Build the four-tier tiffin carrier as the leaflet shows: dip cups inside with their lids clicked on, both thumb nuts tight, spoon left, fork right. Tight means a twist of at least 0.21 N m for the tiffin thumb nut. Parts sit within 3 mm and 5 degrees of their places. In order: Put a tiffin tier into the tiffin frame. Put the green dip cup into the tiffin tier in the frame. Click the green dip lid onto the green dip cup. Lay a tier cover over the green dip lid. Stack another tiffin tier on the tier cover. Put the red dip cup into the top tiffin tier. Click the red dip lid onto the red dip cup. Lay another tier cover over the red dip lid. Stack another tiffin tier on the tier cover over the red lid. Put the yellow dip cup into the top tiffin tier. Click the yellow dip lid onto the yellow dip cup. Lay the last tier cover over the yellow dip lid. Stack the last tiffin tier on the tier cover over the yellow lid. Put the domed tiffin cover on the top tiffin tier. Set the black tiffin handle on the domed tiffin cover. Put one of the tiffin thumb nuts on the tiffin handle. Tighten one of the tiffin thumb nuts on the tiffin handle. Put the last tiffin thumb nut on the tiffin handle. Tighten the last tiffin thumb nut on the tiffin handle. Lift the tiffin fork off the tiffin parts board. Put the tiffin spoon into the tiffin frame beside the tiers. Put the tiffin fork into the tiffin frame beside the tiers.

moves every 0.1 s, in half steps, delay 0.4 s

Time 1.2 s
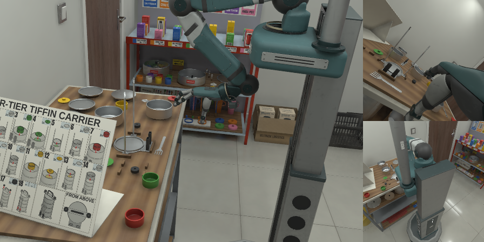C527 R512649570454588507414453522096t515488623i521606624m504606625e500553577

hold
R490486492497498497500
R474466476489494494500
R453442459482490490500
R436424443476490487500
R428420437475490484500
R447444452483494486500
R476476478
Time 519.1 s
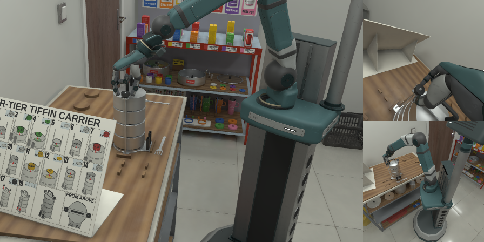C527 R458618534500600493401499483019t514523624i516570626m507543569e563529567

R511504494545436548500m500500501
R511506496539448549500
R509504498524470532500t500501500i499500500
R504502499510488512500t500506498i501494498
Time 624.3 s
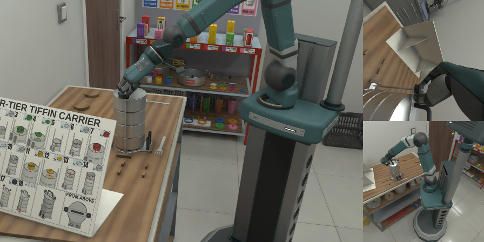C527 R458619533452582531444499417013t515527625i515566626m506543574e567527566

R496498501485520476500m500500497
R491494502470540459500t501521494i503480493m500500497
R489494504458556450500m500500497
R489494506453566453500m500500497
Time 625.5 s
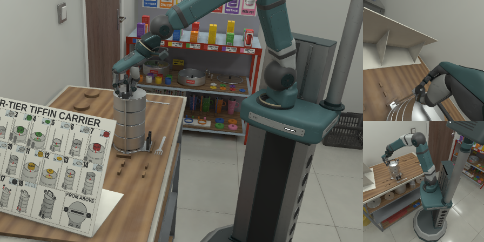C527 R458619533501600493402499482009t511529624i517563625m506543566e562529566

R500500502t499496500i500502500
Rt500494500i501504500
R500500502500500500500t502494500i500505499m500500504
Rt503497500i499504499m500500506
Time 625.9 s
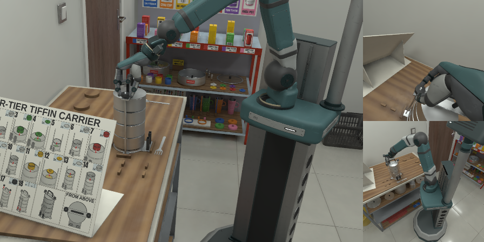C527 R458619534493594466402500520010t512529624i516565626m506543565e565528568

Ri499502500m500500506
Ri499500500m500500505
Rt501500500
Rm500500502
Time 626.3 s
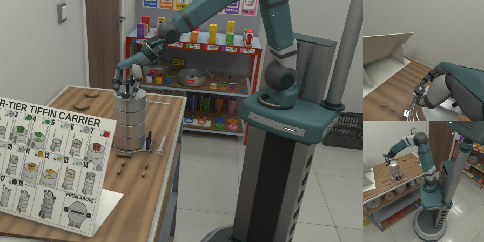C527 R458619534493594466402500520019t513523624i517570625m506543569e565528568

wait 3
R499498496521474498500
R496498491544448497500
R496498489555430502500
R501500488556424508500
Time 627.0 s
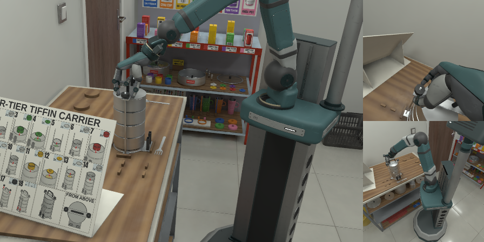C527 R458619534493594466402500520019t515523624i516570625m506543574e565528568

R505500487556420516500
R508502490554418524500
R508502490552422534500
R512504492550428542500t500505500i499496500
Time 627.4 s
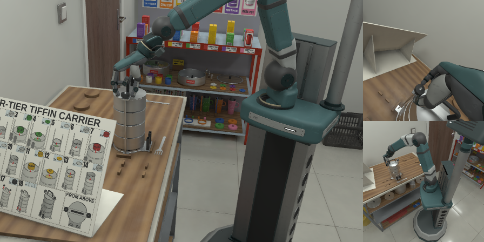C527 R457619534500599489401499489019t515523624i516570625m506543574e563529567

R513504495545436548500
R513506497539448549500i500496500
R507504497523470534500t500504500i500495500
R502502498509488514500t500499500i500499500
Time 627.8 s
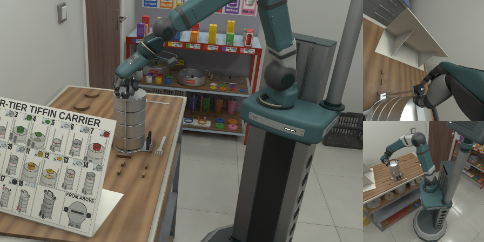C527 R458619533480595523423499437019t515523624i516570625m506543574e564528566

Rt501506498i501493498m500500499
R498500500497504495500t501514496i502486496m500500497
R496498501485520476500t501520494i503482494
R491494502470540459500m500500497
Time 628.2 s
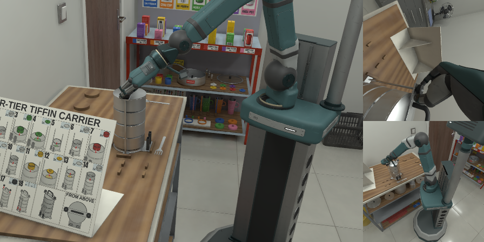C527 R459619533442575532451499413013t515527624i515567626m506543574e569527567

R489494504458556450500i503482494m500500497
R489494506453568453500m500500497
R490496508449576460500t504519495m500500497
R492496510445580470500m500500497
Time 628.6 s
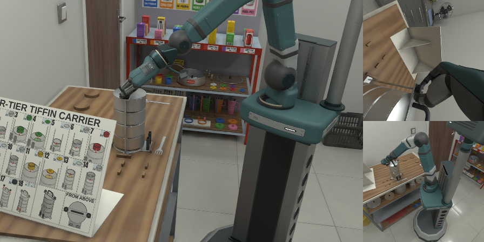C527 R458619533448579532447499415011t515528624i515565625m506543571e568527567

R495498513445582480500
R499500514444580486500t507519494i502484495m500500497
R501502515444574494500
R503502513449564501500t505514496i501487496
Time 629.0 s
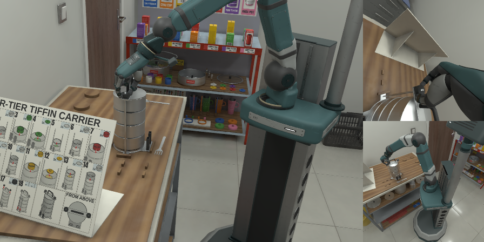C527 R458619533489598516415499448010t512528624i516564625m507543568e563529566

R502502509467540503500t501505499i500495499m500500501
Rt499498500i500501500
Rt499496500i500503500
Rt500496500i501503500m500500501
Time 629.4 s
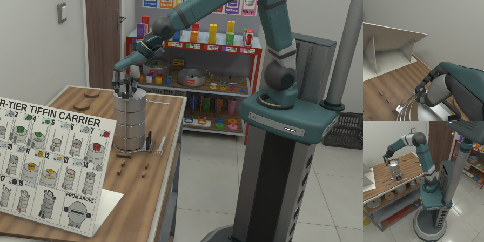C527 R458619534499598479400500502010t512529624i516564625m507543565e564528567

hold
Rt501497500i500501500m500500503
Rt502498500i499501500m500500505
Ri499502500m500500506
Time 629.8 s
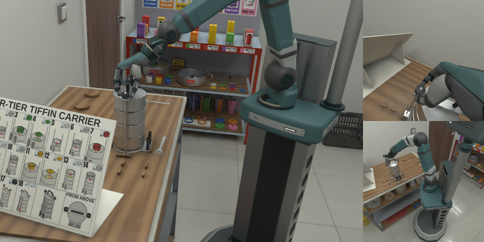C527 R458619534493594465402500520014t512526624i516567625m507543565e565528568

Rt502500500m500500505
Rm500500502
Rm500500502
hold
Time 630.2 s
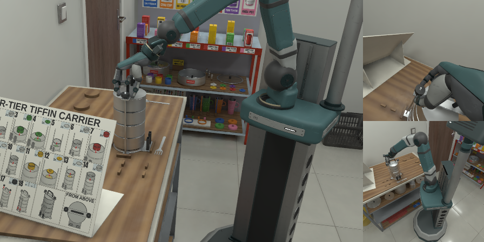C527 R458619534493594466402500520017t513523624i516568625m507543569e565528568

hold
R499498496521474498500
R498498491544448497500
R498498489555430502500
R501500488556424508500
R504500489556420516500
